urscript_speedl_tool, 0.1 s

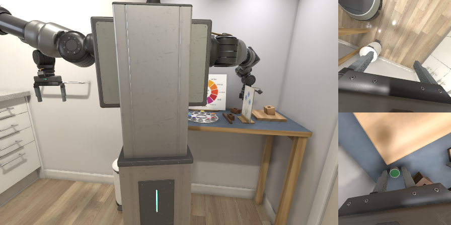R 543 329 1210, 0 100 -1, -41 -1 -91, 38. L -612 196 895, 0 100 0, -100 0 -9, 110. Base. Camera 1170, 0 28 96, 100 0 0

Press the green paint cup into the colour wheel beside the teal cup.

speedl(in_tool([0.000, 0.000, 0.005, 0.00, 0.00, 0.00]), a=5) # right
rq_move(223) # right
speedl(in_tool([0.000, 0.000, 0.000, 0.00, 0.00, 0.00]), a=5) # left
rq_move(0) # left
set_base([0.000, 0.000, 0.00])
